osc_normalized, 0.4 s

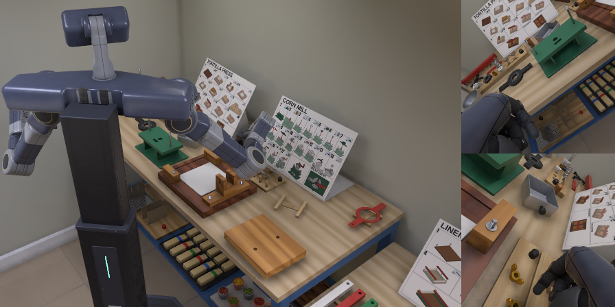R 499 -386 69, 1 0 -100, 75 66 1, 14, tips 15 26 125, 15 66 125, 7 44 74, -10 40 66, -21 39 60. L 389 366 207, 0 0 -100, -70 71 0, 9, tips 18 -30 107, 18 -64 108, 7 -44 74, -10 -40 66, -21 -39 60. Base. Camera -1198 -497 1172, 83 8 -54, 10 -99 1

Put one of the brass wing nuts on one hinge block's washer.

[0.006, 0.015, 0.003, 0.000, 0.001, -0.035, 0.71, 0.000, 0.000, 0.000, 0.000, 0.000, 0.000, 0.000, 0.000, 0.000, 0.000, 0.000, 0.000, 0.000, 0.000, 0.000, 0.000, 0.000, 0.000, 0.000, 0.000, 0.000, 0.81, 0.000, 0.000, 0.000, 0.000, 0.000, 0.000, 0.000, 0.000, 0.000, 0.000, 0.000, 0.000, 0.000, 0.000, 0.000, 0.000, 0.000, 0.000]
